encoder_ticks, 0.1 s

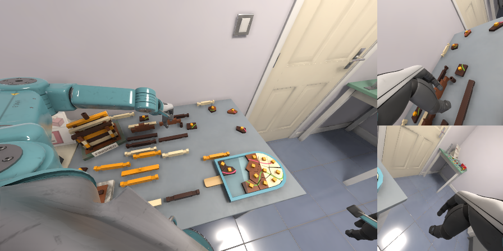R joints 106 71 -124 134 36 -78 109, 420 -340 94, 0 0 -100, 84 -55 0, 18, tips 16 24 125, 15 70 125, 7 44 74. L joints 81 78 -89 126 41 -67 76, 460 356 117, 0 0 -100, -96 -27 0, 19, tips 15 -23 125, 15 -70 126, 6 -44 74. Torso joints 295. Base. Head 32 46. Camera 141 43 551, 59 37 -72, 53 -85 0
3253,2853,636,3567,2454,1156,3287,18,16,24,125,15,70,125,7,44,74,2967,2935,1037,3482,2520,1289,2911,19,15,-23,125,15,-70,126,6,-44,74,295,0,0,2048,2412,2574

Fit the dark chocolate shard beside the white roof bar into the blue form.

3253,2852,636,3567,2454,1155,3287,18,16,24,125,15,70,125,7,44,74,2956,3002,1052,3399,2570,1380,2818,18,15,-24,125,15,-69,126,6,-43,74,295,0,0,2048,2411,2574
